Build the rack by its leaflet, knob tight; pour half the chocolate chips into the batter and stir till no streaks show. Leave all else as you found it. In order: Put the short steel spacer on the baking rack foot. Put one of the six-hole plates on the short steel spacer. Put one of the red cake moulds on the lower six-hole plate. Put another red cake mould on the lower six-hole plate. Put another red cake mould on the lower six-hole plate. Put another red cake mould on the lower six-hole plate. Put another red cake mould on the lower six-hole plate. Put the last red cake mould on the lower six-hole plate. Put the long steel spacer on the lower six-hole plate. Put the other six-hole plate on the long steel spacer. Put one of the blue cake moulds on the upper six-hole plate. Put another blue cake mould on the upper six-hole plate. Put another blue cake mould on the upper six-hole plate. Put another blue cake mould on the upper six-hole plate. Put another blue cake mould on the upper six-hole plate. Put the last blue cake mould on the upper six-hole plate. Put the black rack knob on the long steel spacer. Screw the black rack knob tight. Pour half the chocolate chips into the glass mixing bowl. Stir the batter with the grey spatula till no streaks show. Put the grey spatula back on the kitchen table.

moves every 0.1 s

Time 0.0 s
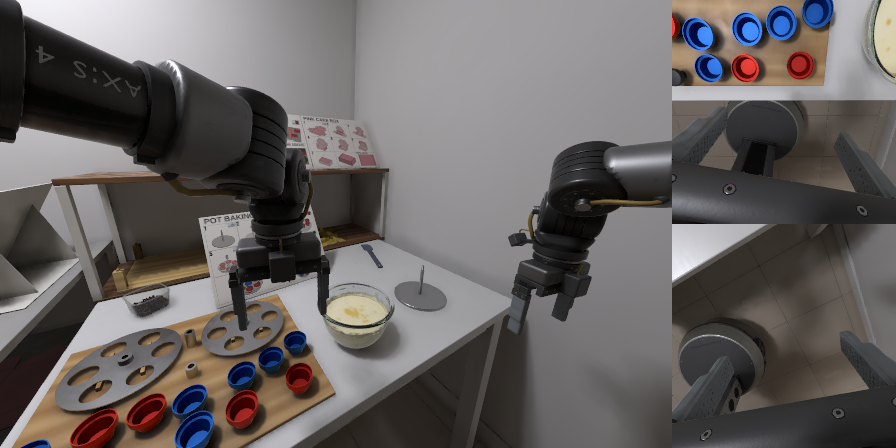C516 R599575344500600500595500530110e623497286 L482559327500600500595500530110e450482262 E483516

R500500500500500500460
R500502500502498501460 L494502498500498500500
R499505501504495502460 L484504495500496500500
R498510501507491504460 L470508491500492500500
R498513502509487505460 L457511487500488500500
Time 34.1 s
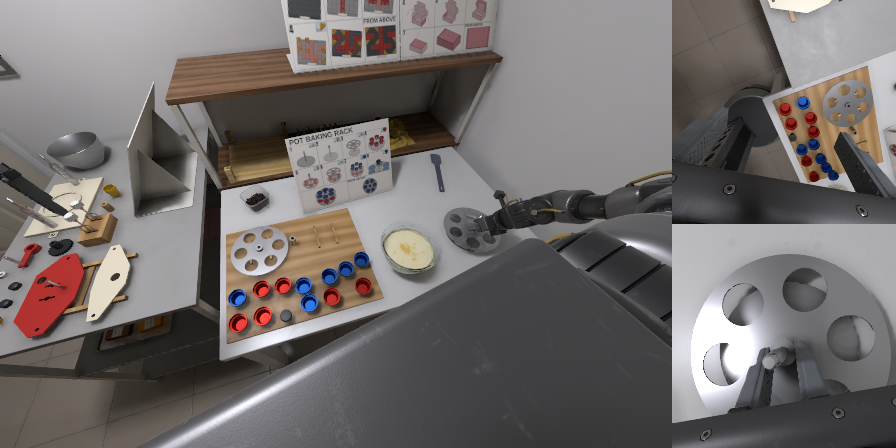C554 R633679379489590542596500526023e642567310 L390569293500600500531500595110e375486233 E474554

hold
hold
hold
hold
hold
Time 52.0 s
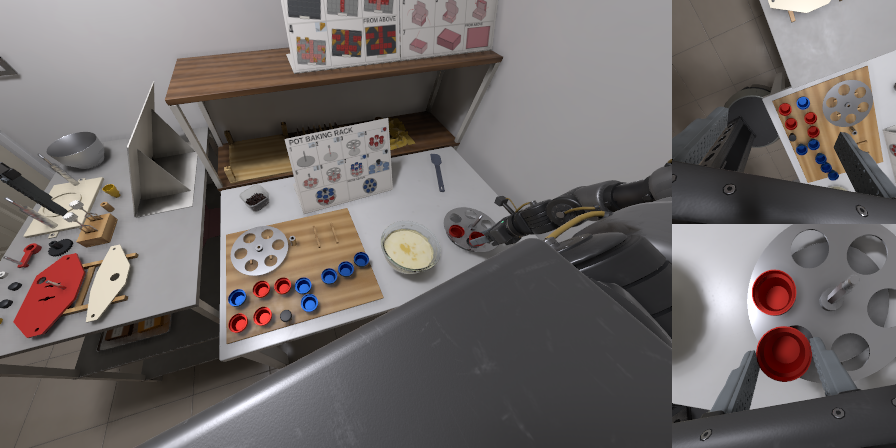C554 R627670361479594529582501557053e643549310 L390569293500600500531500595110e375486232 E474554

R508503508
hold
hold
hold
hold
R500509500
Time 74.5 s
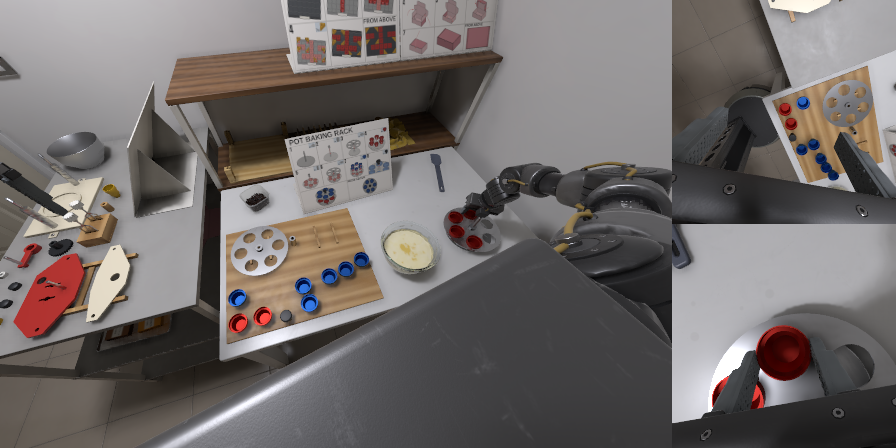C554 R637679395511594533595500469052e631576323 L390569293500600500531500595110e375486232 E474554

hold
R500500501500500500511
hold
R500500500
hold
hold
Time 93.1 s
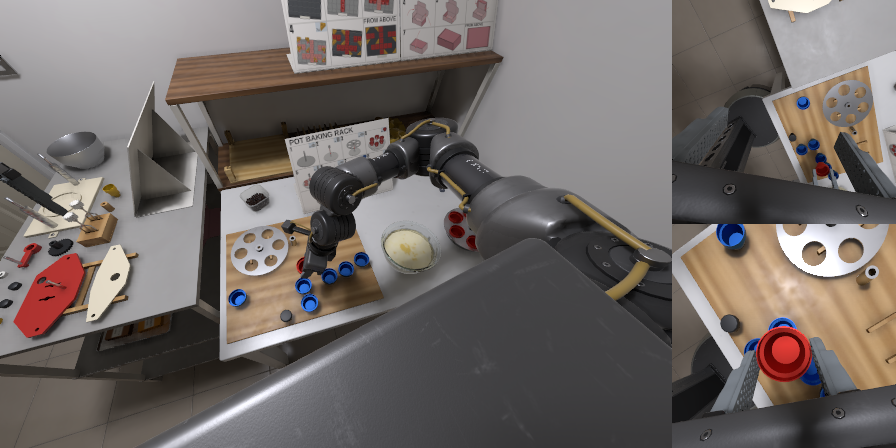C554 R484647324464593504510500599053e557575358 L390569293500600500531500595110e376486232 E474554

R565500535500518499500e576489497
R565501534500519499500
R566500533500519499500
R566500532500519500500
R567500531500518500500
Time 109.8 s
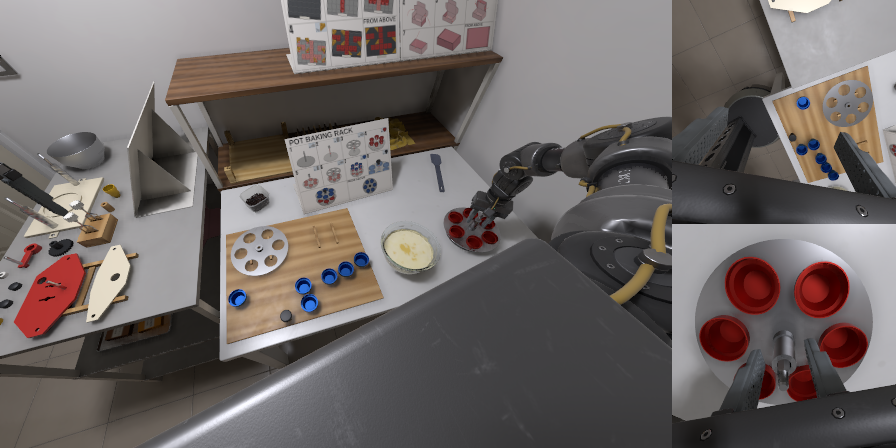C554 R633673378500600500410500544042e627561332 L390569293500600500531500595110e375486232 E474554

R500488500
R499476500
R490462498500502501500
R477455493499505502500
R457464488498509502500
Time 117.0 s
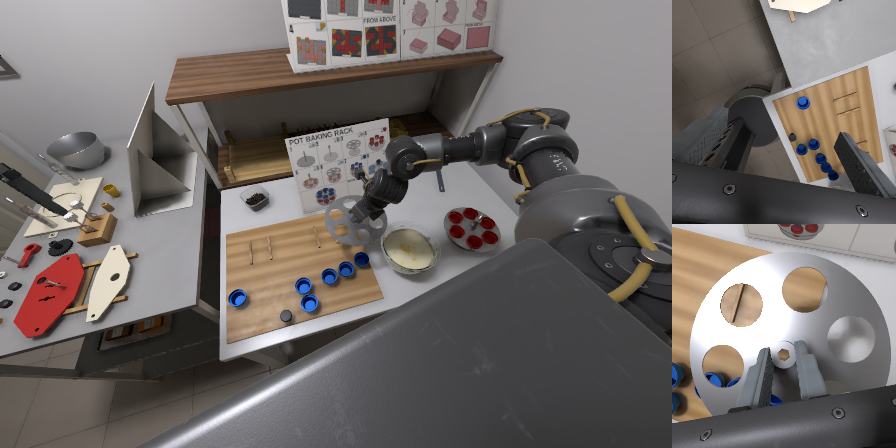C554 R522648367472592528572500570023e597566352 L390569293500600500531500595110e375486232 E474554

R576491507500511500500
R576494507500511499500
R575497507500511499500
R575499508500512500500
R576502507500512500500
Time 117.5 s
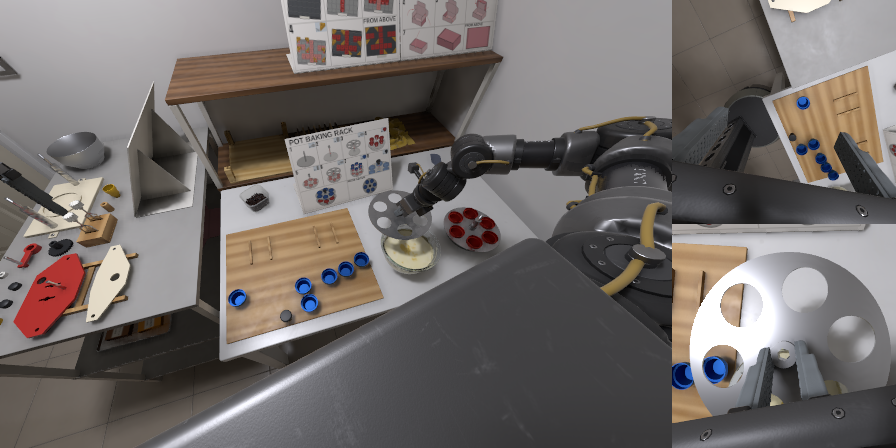C554 R558646371478592532584500555023e626560333 L390569293500600500531500595110e375486232 E474554

R576503507500512500500
R575505507500511500500
R575507507500511500500
R576509508500511500500
R576509508501512499500
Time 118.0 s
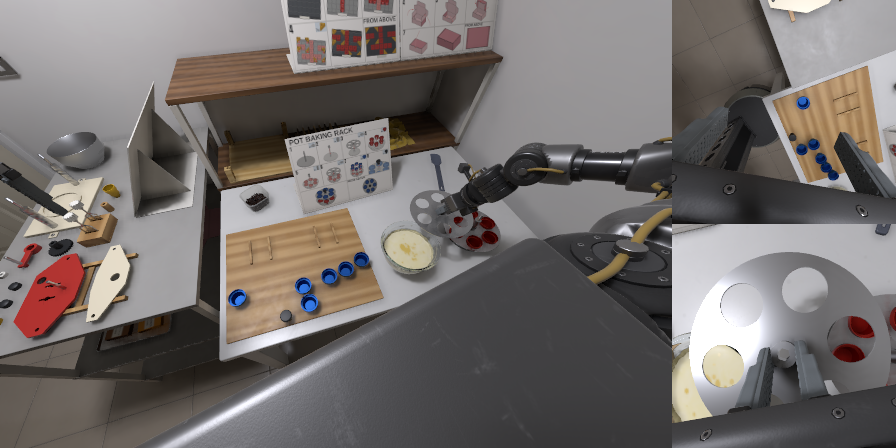C554 R595650375484592535592501538023e641553314 L390569293500600500531500595110e375486232 E474554

R575509507501512499500
R573509506500511500500
R572508506500511500500e506497486 Le500500500
R562508505500509499500
R544508505501507499500
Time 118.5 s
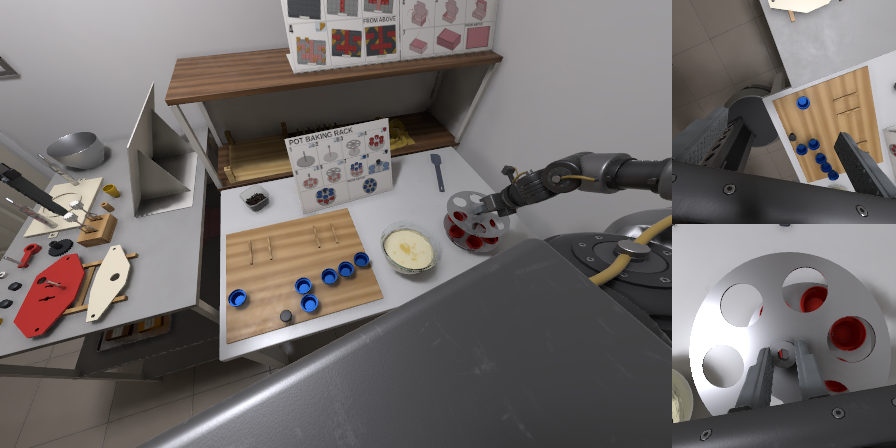C554 R628655379491592538598500522023e645550306 L390569293500600500531500595110e375486232 E474554

R525507502
R510503501500502500500
hold
R499499499
hold
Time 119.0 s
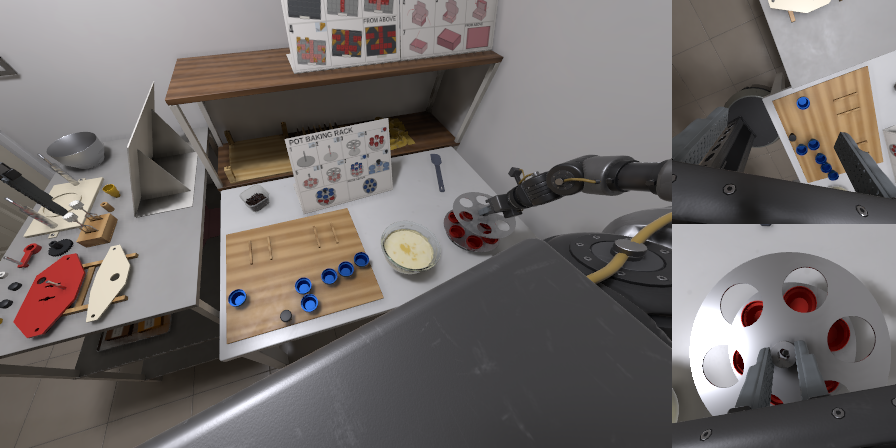C554 R633657379492592538598500520023e645550307 L390569293500600500531500595110e375486232 E474554

hold
hold
R500500500500497500500
R500501500501494500500
R500503500501493500500
R499504500500495500500
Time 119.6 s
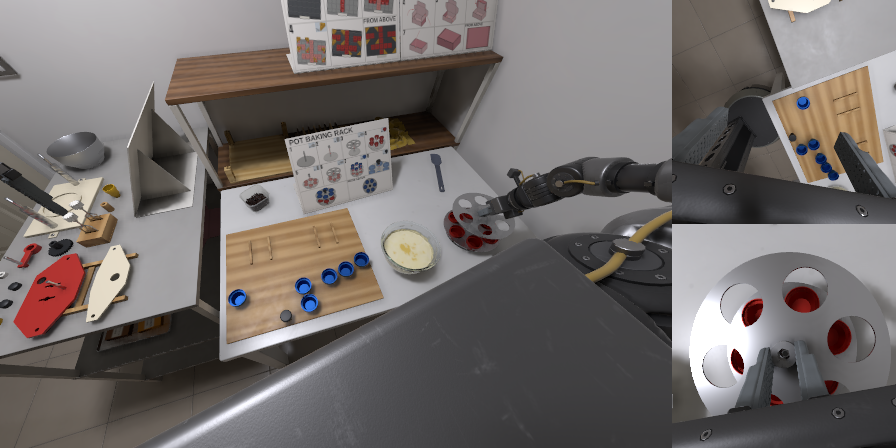C554 R633658379490592538596500526023e645550307 L390569293500600500531500595110e375486232 E474554

R499507500500497500500
R500510499
R500512499
R500512499
R500511500
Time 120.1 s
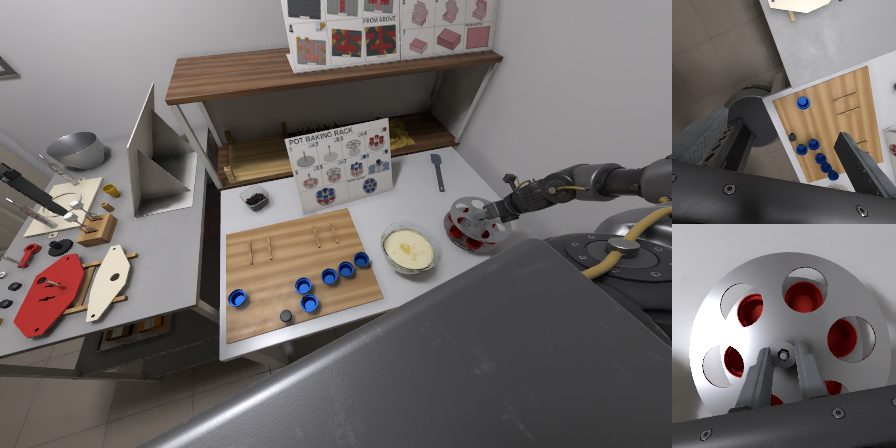C554 R633663379489592537596500528023e643553310 L390569293500600500531500595110e375486232 E474554

R499510500
R499507500
hold
hold
R500500500500500500540
hold
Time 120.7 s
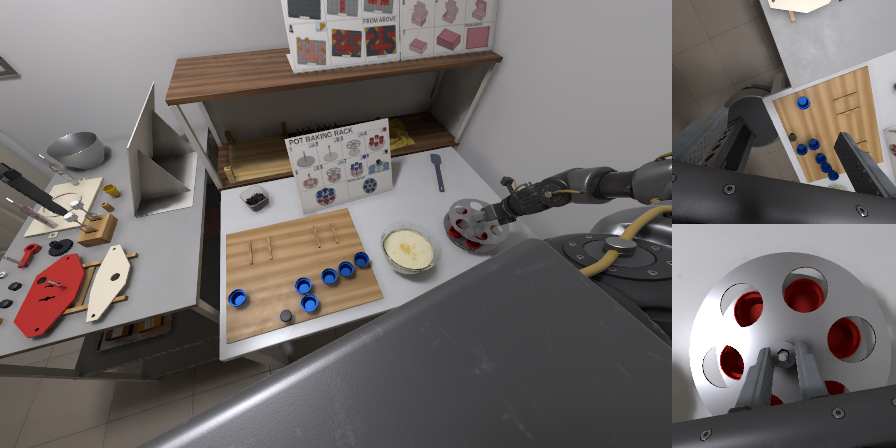C554 R633666379489592538596500528023e643554312 L390569293500600500531500595110e375486232 E474554

hold
R500500500
R500500500
hold
R500498500
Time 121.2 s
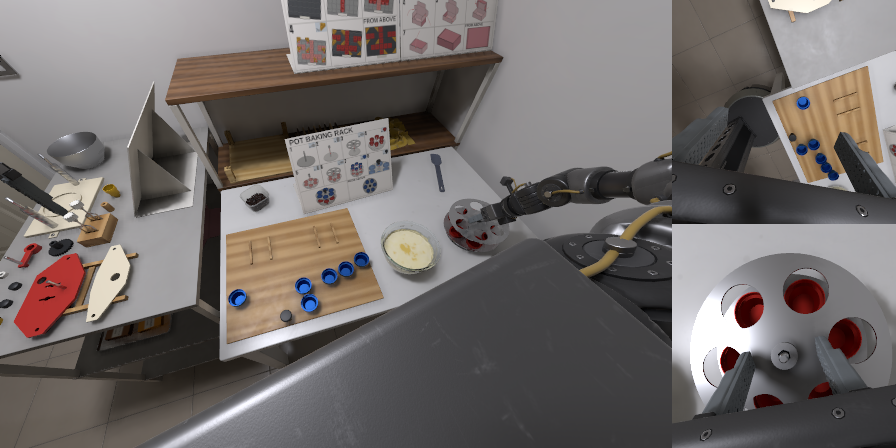C554 R632666379489592538596500528063e643554312 L390569293500600500531500595110e375486232 E474554

R500488500
R498476499
R484469495500497500500
R468471490499493500500
R451482485499489500500
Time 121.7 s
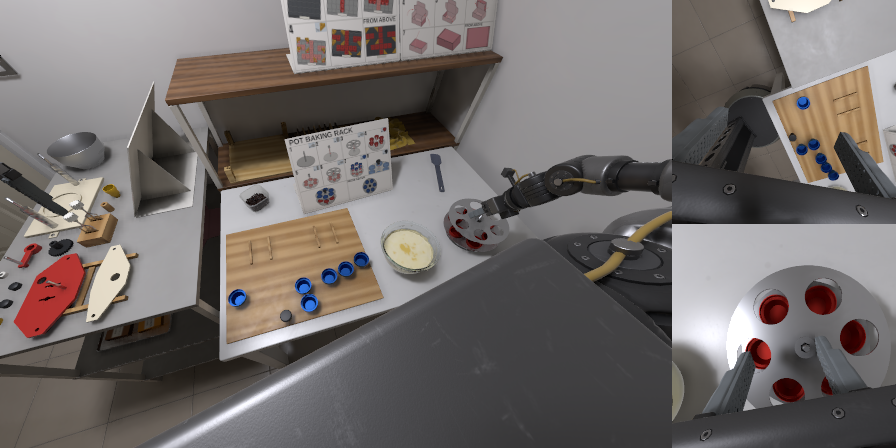C554 R625655377487592537594500533063e645550306 L390569293500600500531500595110e375486233 E474554

R443493483499487500500
R439500481499486500500
R439500482499487500500
R438500481499487500500
R438500481500487500500
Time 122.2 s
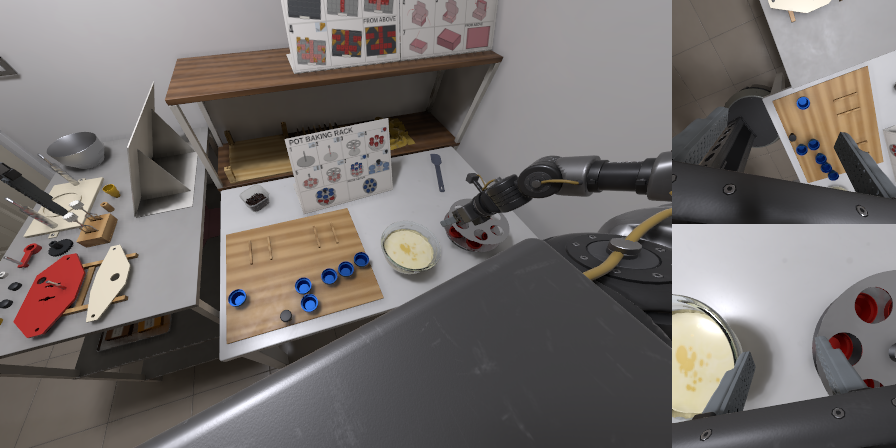C554 R596654368480593532585500553063e644551309 L390569293500600500531500595110e375486232 E474554

R438500480500486500500
R438500481499486500500
R438500481499486500500
R438500481499486500500e478515532
R439500481499487500500
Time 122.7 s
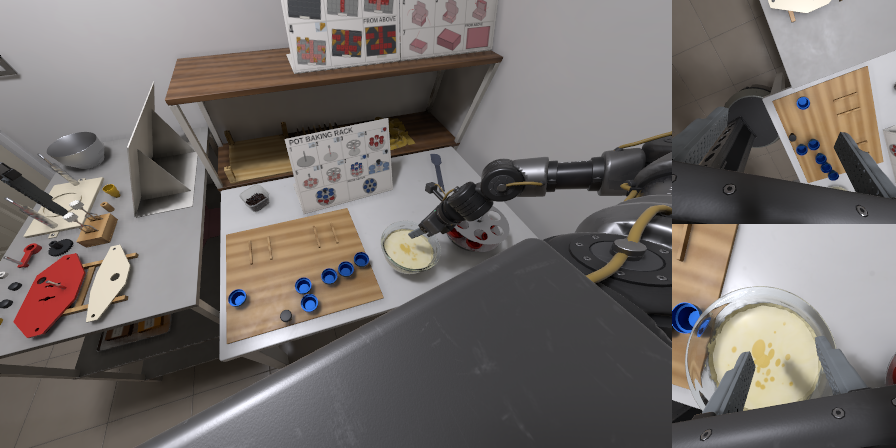C554 R566654358474593526570500571063e637557321 L390569293500600500531500595110e375486232 E474554

R439499482500487499500
R439501480499487499500
R438501480499486500500
R440505481499485500500
R443512482500485499500e449520536
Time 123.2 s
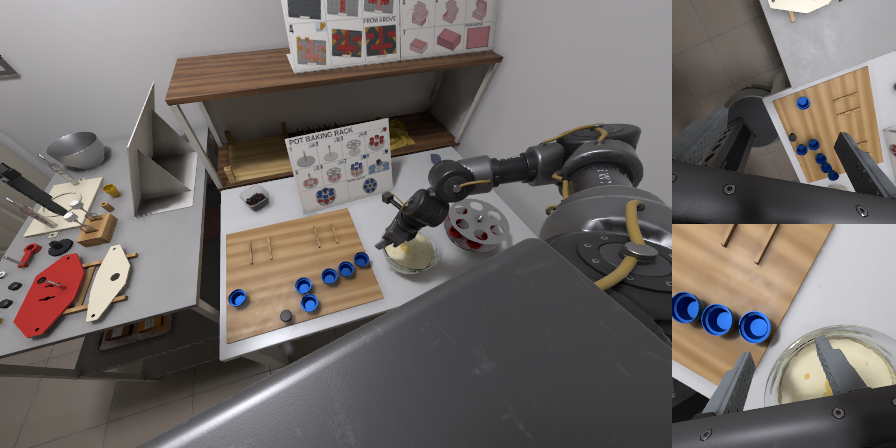C554 R537655349469593518552500586063e619566339 L390569293500600500531500595110e375486232 E474554

R453528484500489499500e453525527
R465540489500493500500
R481543493
R493535497
R500520499
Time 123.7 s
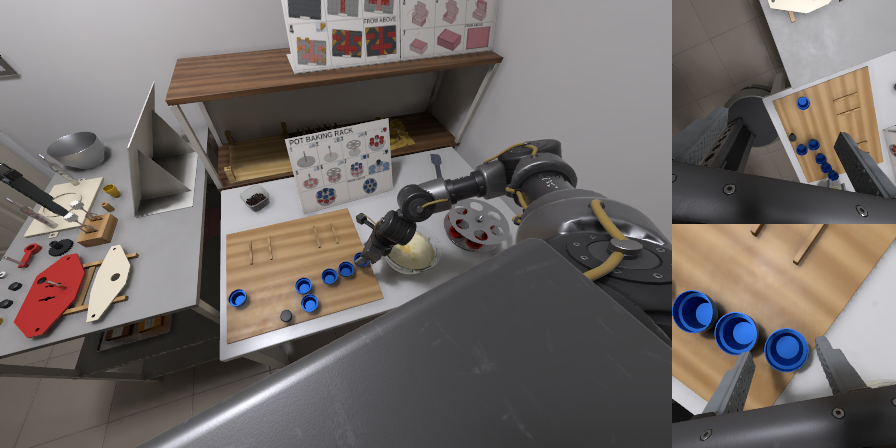C554 R524672345469594516544500590063e603579345 L391569293500600500531500595110e375486232 E474554

hold
hold
hold
hold
R501508501
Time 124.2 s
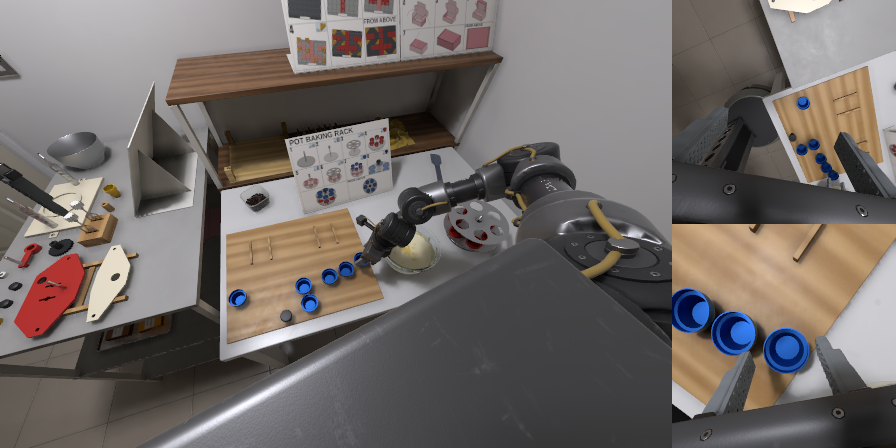C554 R524673345468593516544500590063e603580345 L391569293500600500531500595110e375486232 E474554

R501515501
R501520500
R500518500
R500512500
hold
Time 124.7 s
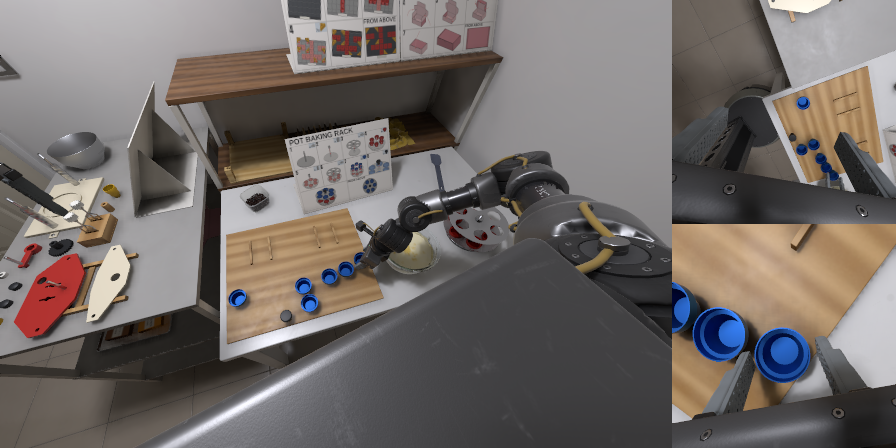C554 R524681345468594516544500590063e602585343 L390569293500600500531500595110e375486232 E474554

hold
R500500499500500500477
hold
R500500500
hold
R500498500
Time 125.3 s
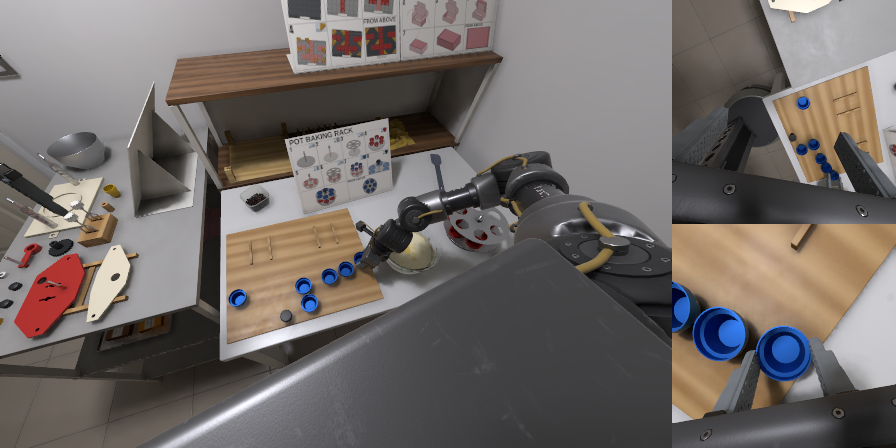C554 R524681345468594516544500590051e602585343 L390569293500600500531500595110e375486232 E474554

R500488500
R501474500e503483506
R502456501
R506443502499501500500
R520440507499506500500
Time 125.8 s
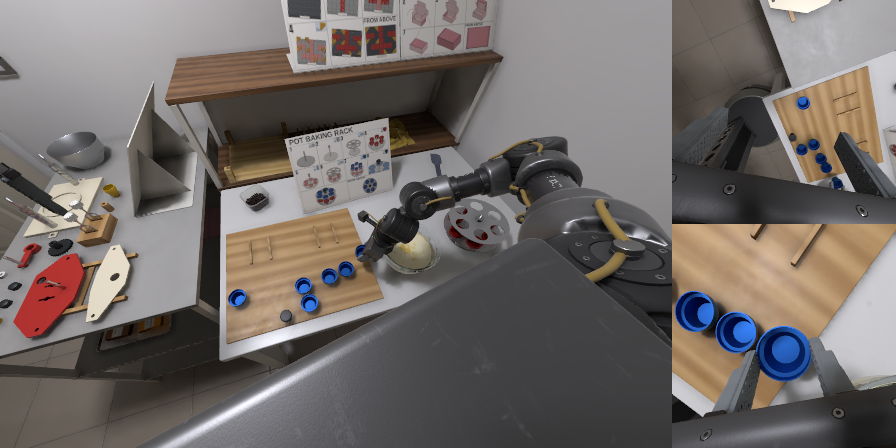C554 R525666345468593516545500589051e605576345 L390569293500600500531500595110e375486232 E474554

R537446512500511499500
R555463517500518499500
R565480521500522500500
R571493522499525500500
R572498523500524500500
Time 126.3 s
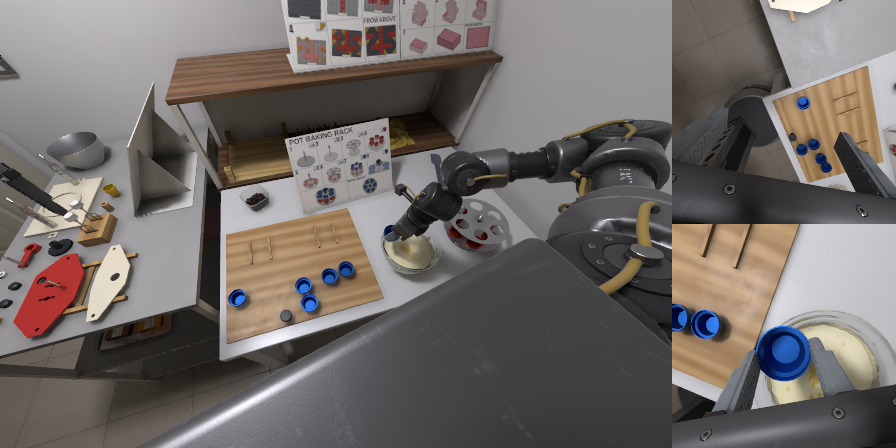C554 R550650353474594524568500573051e626561333 L390569293500600500531500595110e375486232 E474554

R572500523500524500500
R572500522501523499500
R572500522501523499500
R572500521500523499500
R571500522500523500500
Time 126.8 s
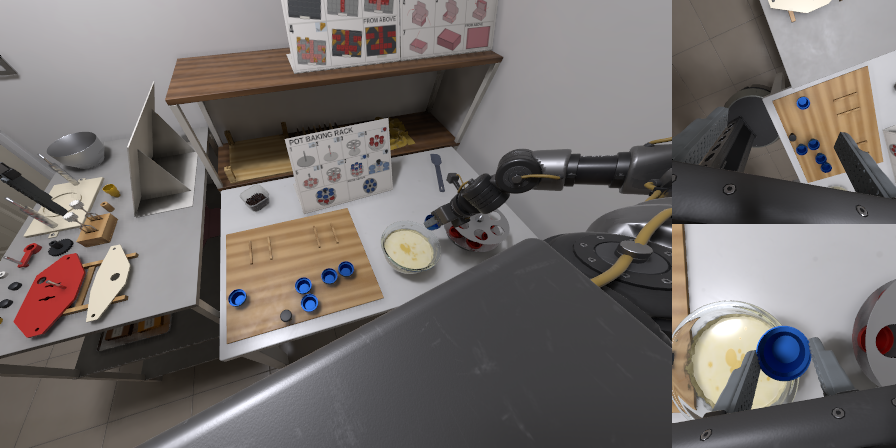C554 R585650364486594532591500541051e641553314 L390569293500600500531500595110e375486232 E474554

R570500521500523500500
R568504520501523500500
R561509518501521500500
R542518512500514499500
R521522506
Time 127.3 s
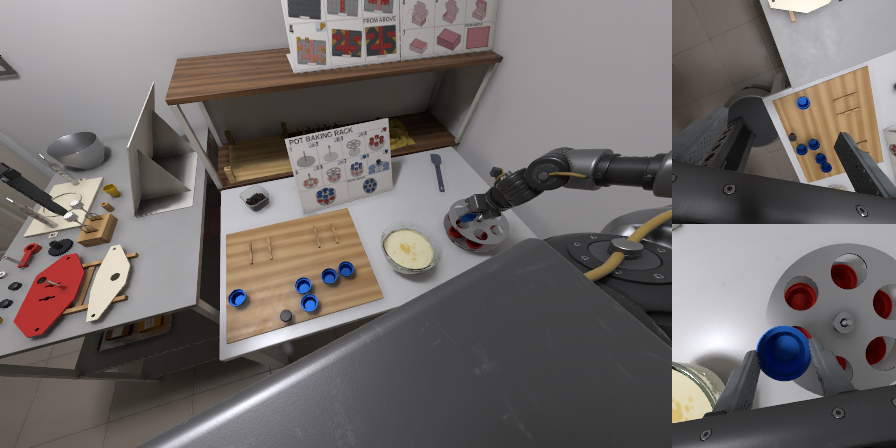C554 R615653374497594535600500508051e644550308 L390569293500600500531500595110e375486232 E474554

R505517501
R500507500
hold
hold
hold
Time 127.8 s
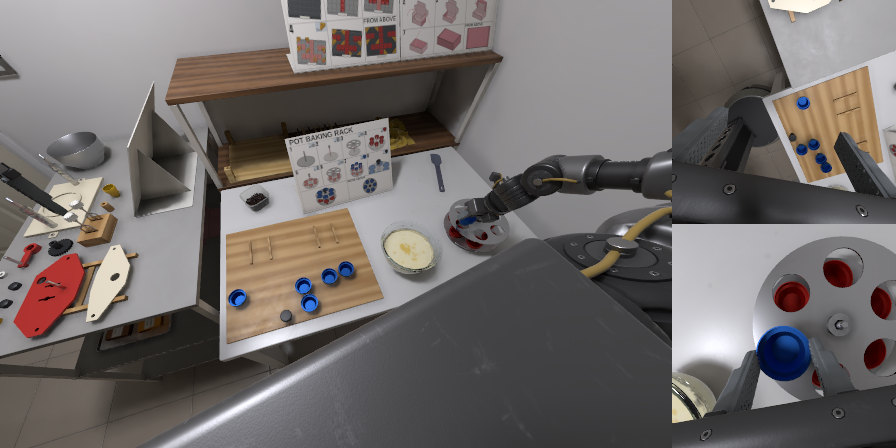C554 R617657374498594535600500507051e644551310 L390569293500600500531500595110e375486232 E474554

R500508500
R500516500500500501500
R500521499
R500519499
R500512499
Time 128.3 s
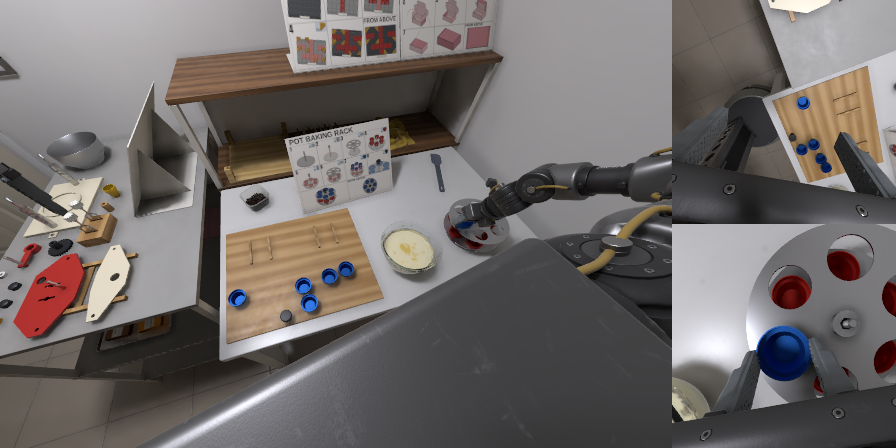C554 R617664374497594535600500507051e642554313 L390569293500600500531500595110e375486232 E474554

hold
hold
R499500499
hold
R500500500500500500512
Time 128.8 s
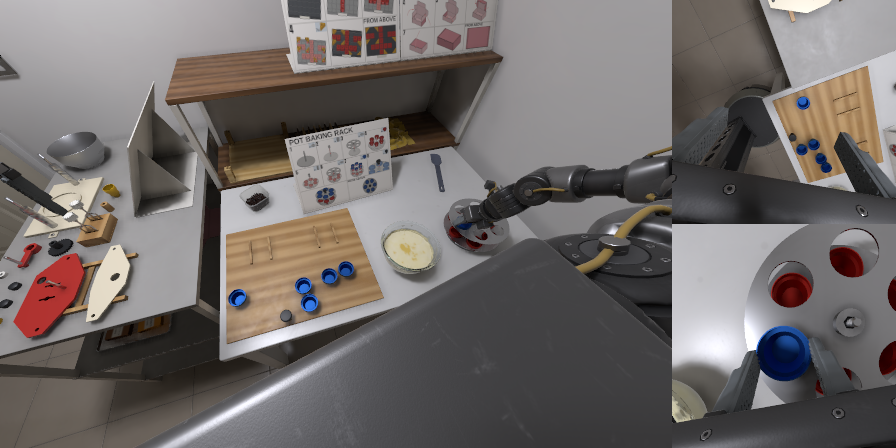C554 R616665374497594535600500507051e642554313 L390569293500600500531500595110e375486232 E474554

hold
hold
hold
R499493500
R497482500
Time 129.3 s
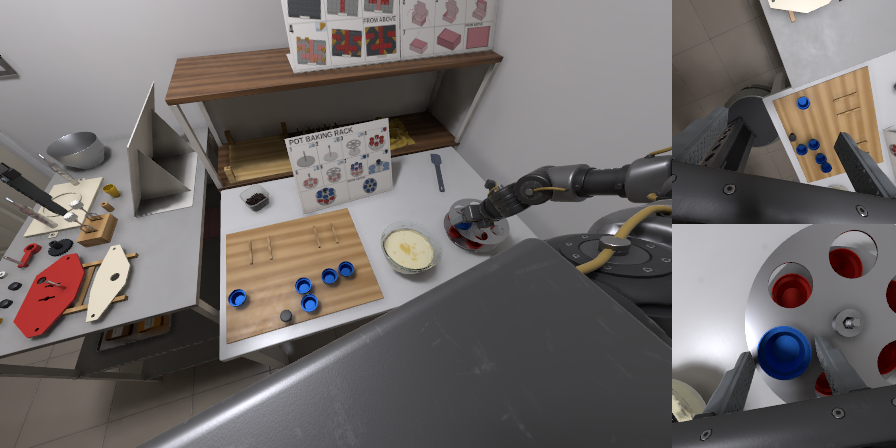C554 R616664374497594535600500507063e642554313 L390569293500600500531500595110e375486232 E474554

R482474499500495500500
R459474497500487500500
R438477496500480500500
R429478496500477500500
R426480495500476500500
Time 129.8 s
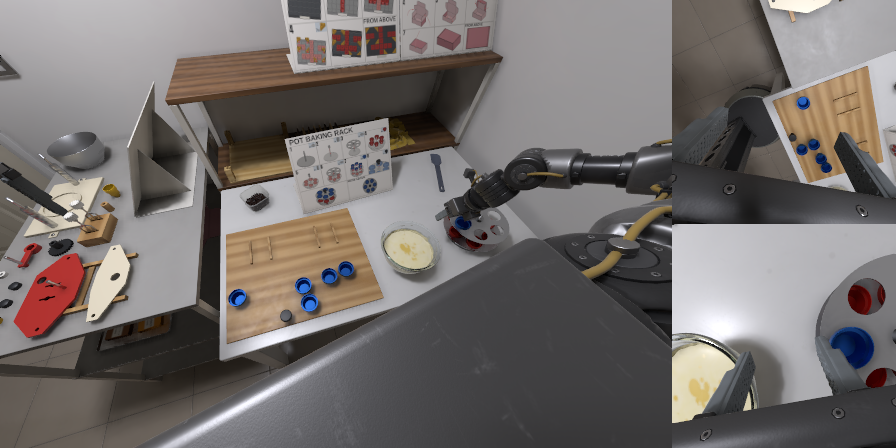C554 R593652372488593534595500533063e641553314 L390569293500600500531500595110e375486232 E474554

R426482493500475500500
R426487489500475500500
R425492484500475500500e474515534
R426500479500475500500e470516536
R429508475500475500500e465519536
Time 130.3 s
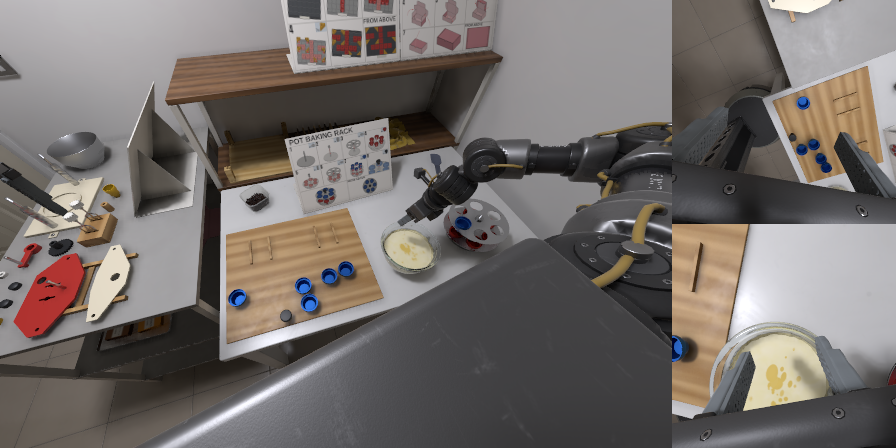C554 R557648365476593526573500568063e631560328 L390569293500600500531500595110e375486232 E474554

R432516469499475500500e462522535
R436523465499476500500
R439527463500477501500
R442531461500478501500
R445531461500479500500
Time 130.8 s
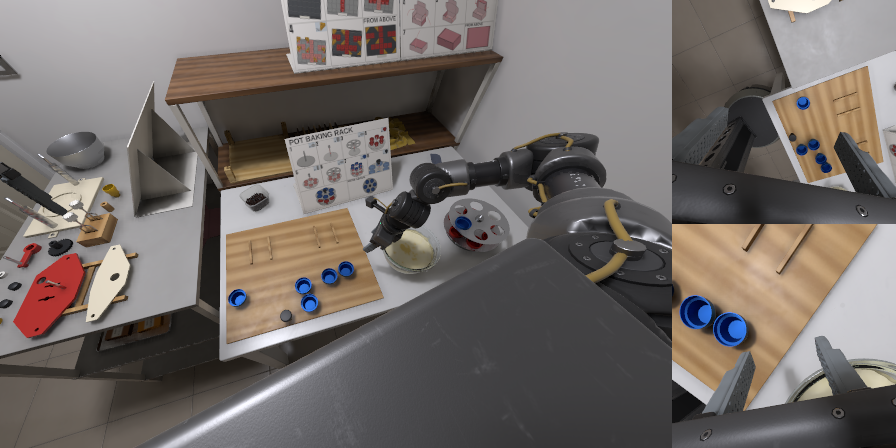C554 R527660347468593515541500591063e611573343 L390569293500600500531500595110e375486232 E474554

R446531461500479500500e450534517
R455529468500482500500e456530511
R469525478500488500500e470523505
R484518488500493500500e484516500
R494509495e495506500
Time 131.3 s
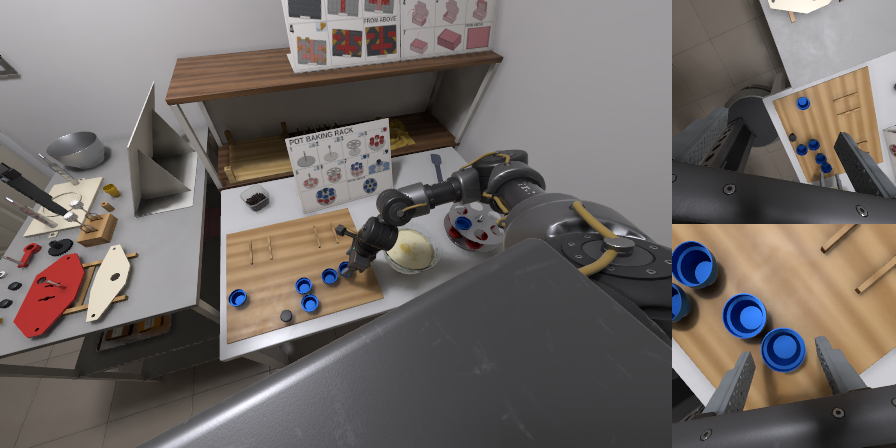C554 R511672336466594507520500598063e593586347 L391569293500600500531500595110e376486232 E474554

hold
hold
hold
R500507500
R501515500
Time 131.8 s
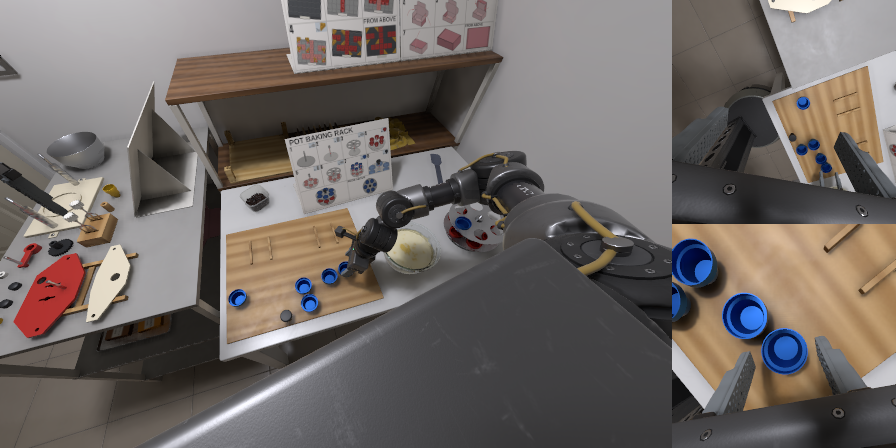C554 R511674336465594507520500598063e592587347 L391569293500600500531500595110e376486232 E474554

R501520500
R501518500
R500512500
R501505500500501500500
hold
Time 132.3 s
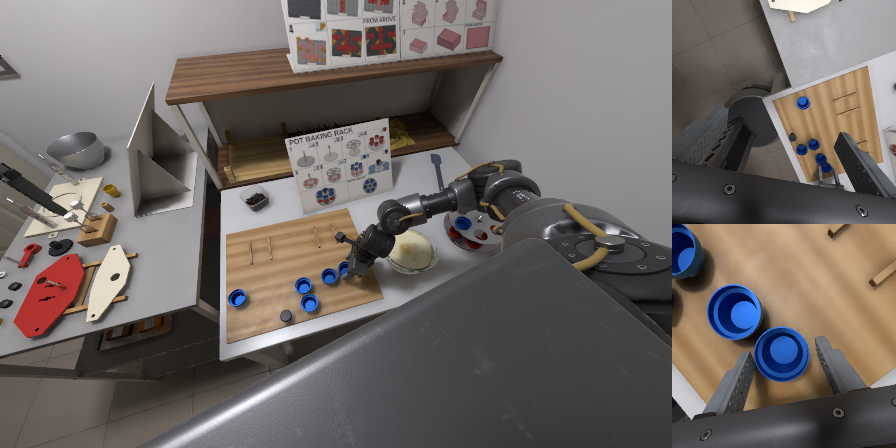C554 R511680336466594507520500598063e592591345 L390569293500600500531500595110e375486232 E474554

hold
hold
R500500500500500500477
hold
hold
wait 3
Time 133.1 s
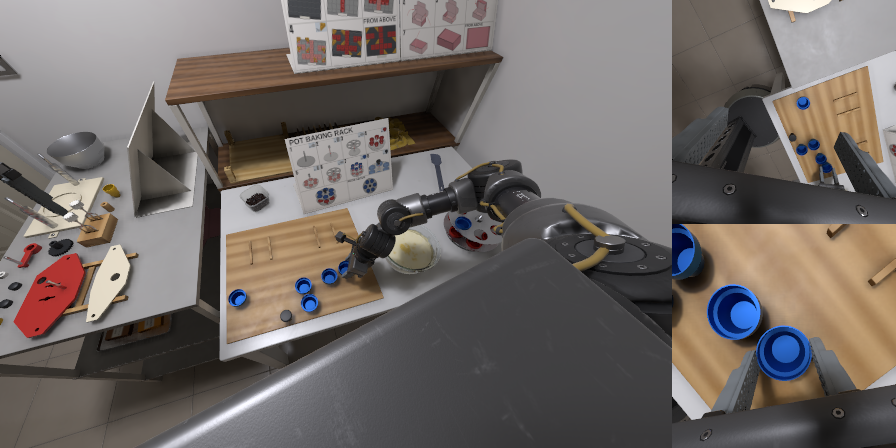C554 R511680336466594507520500598052e592591345 L390569293500600500531500595110e375486232 E474554

R500494500
R500483500
R501466500
R503450500
R512442503499502500500e510461512
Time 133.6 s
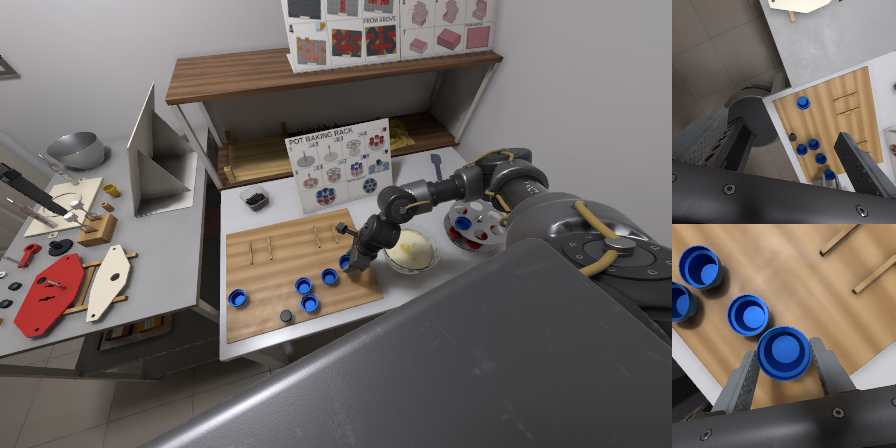C554 R511666336465593508521500598052e593585347 L390569293500600500531500595110e375486232 E474554

R526442506499506500500e522456506
R544454510500513500500
R558471513500519499500
R568487515499523499500
R571496516499524500500
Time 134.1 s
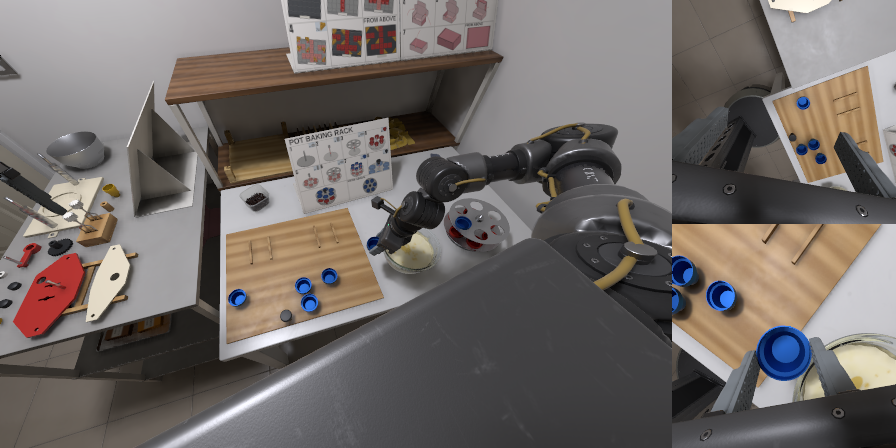C554 R536649342469594516546500589052e613568342 L390569293500600500531500595110e375485232 E474554

R572500515500524500500
R572500516501523500500
R572499516500523500500
R571500516500522500500
R572500515500522500500
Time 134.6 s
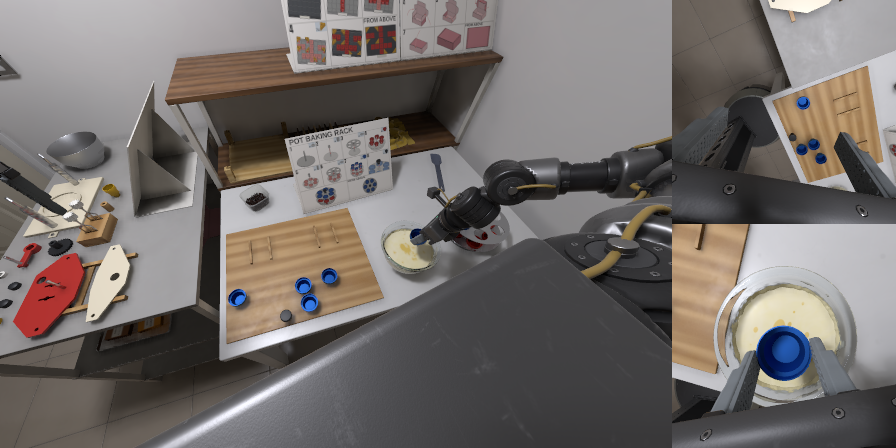C554 R570649350477594526576501565052e638556319 L390569293500600500531500595110e375486232 E474554

R572500515501522500500
R572500515500523500500
R571500515500523499500e515481468
R570500515500522499500e511486472
R570500515500522500500
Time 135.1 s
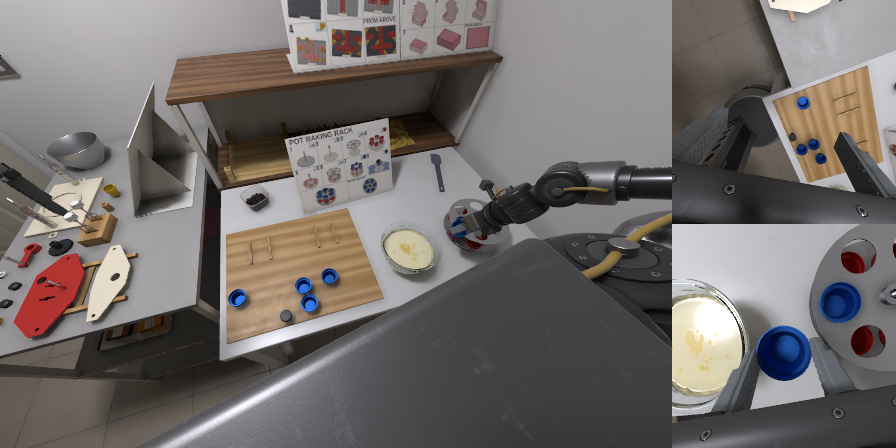C554 R605650357488594533594500533052e647546301 L390569293500600500531500595110e375486232 E474554

R570503513500522500500
R566507513500522500500
R551514510500517499500
R530521506
R511520502501503499500
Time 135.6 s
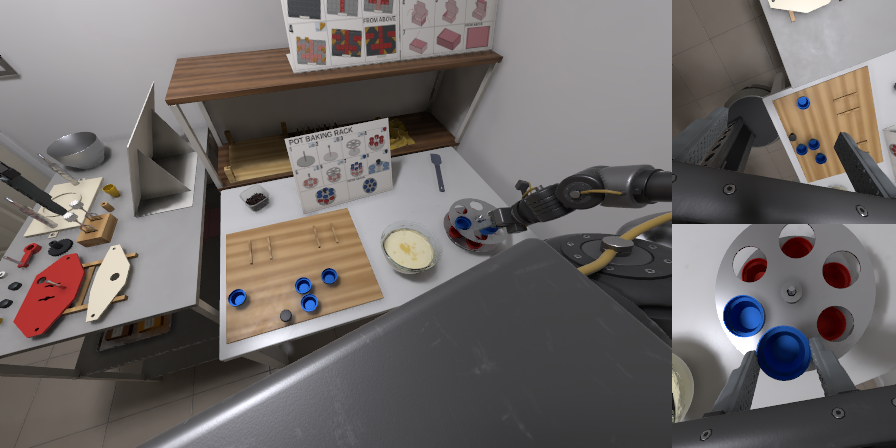C554 R629656362497594535600500507052e648544298 L390569293500600500531500595110e375486232 E474554

hold
hold
hold
R500500500
hold
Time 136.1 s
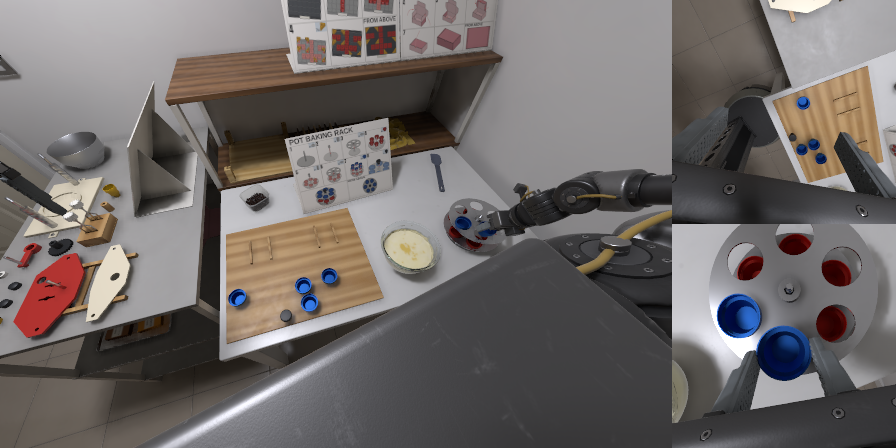C554 R629657362498593535600500506052e648545300 L390569293500600500531500595110e375486233 E474554

R500502500
R499508500
R499515500
R499520501499500500500
R499520501
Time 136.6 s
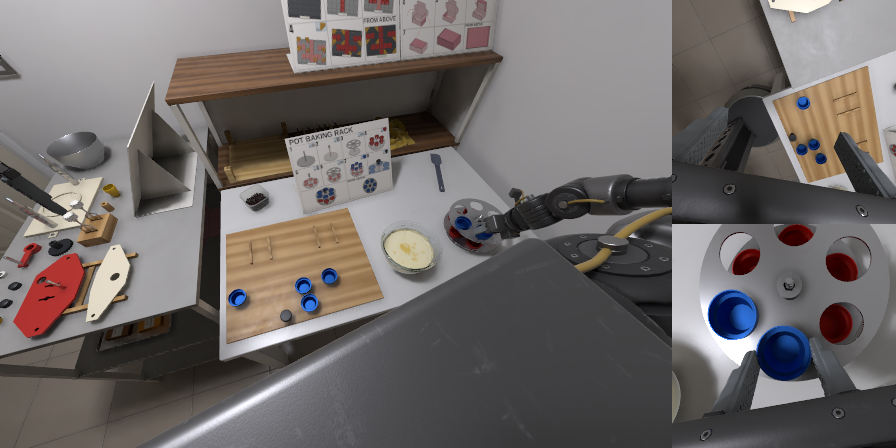C554 R629663362498594535600500507052e647547303 L390569293500600500531500595110e375486232 E474554

R499513501
hold
hold
hold
hold
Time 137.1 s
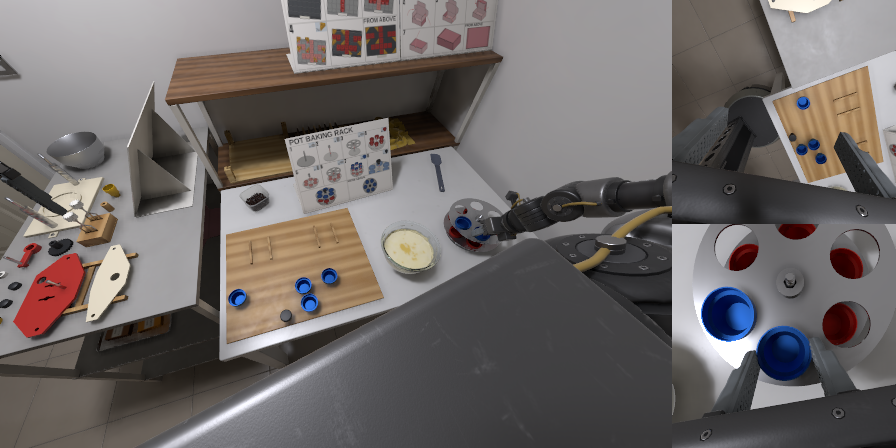C554 R629665362498594535600500507052e646549305 L390569293500600500531500595110e375486232 E474554

hold
R500500500500500500511
R500500500
hold
hold
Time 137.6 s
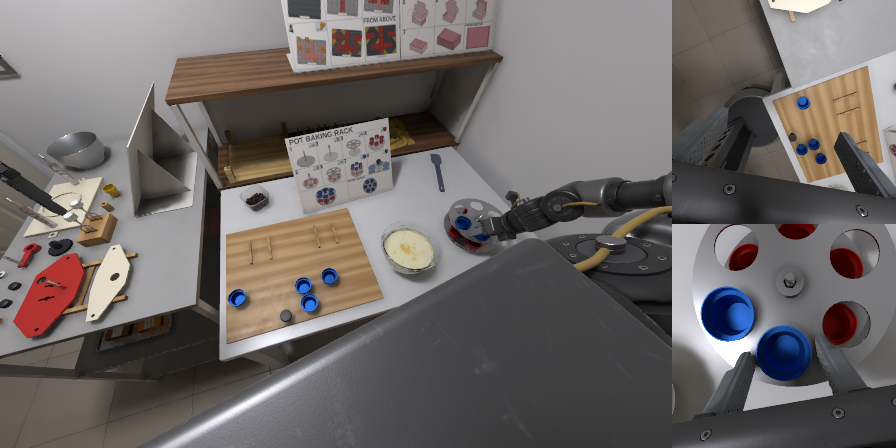C554 R629666362498594535600500507063e646549305 L390569293500600500531500595110e375486232 E474554

R500498500
R499489500
R493479500500498500500
R473475500500491500500
R450477500500484500500
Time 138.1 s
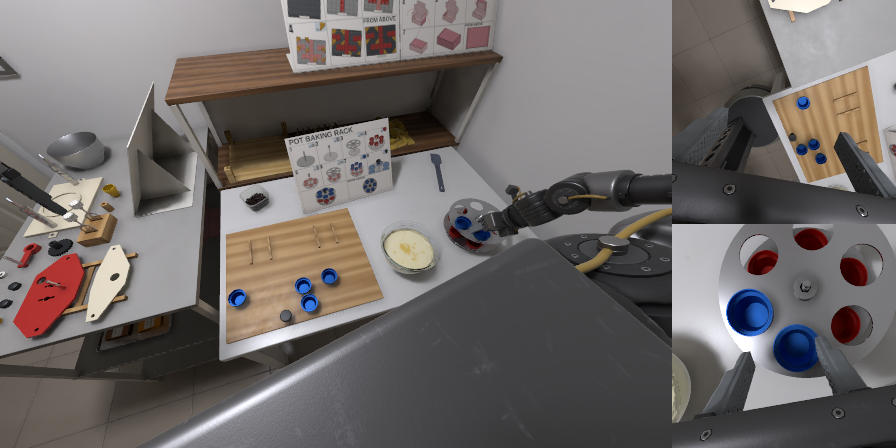C554 R623658362495594535599500513063e647546302 L390569293500600500531500595110e375486232 E474554

R434481500500479501500
R429483500500477500500
R427483499500476500500
R427483498500476500500
R428486496500477501500
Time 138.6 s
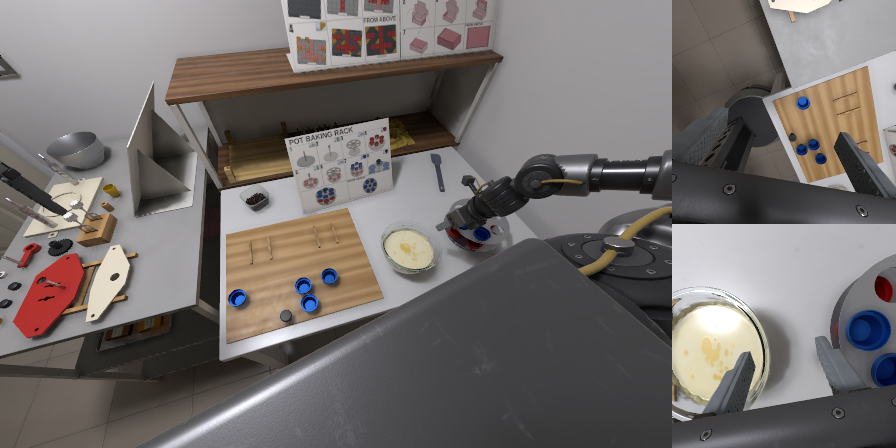C554 R589650362483594531587500550063e644550309 L390569293500600500531500595110e375485232 E474554

R427489494500476501500
R427494490499476500500
R427498488500476500500e468520543
R428504484500476500500
R430508481500476500500
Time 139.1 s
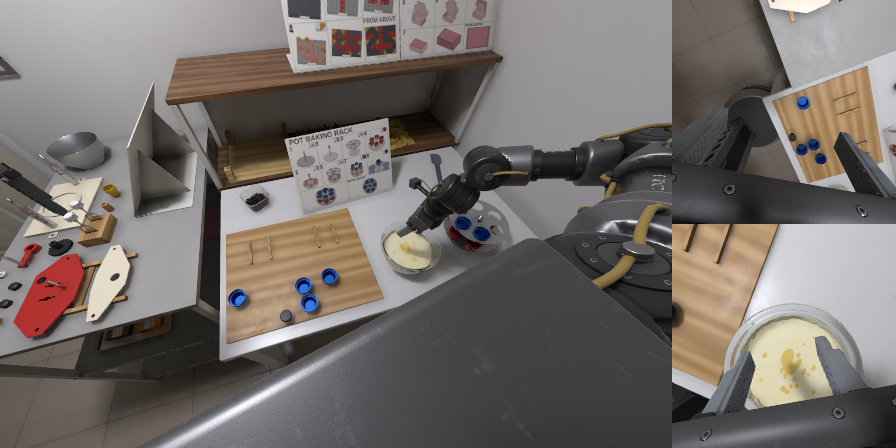C554 R554649356472594521560500580063e632559327 L390569293500600500531500595110e375486232 E474554

R432514476499477500500
R434518474500477501500
R436522472500478501500e448528534
R438525470500478500500
R439526470500478500500
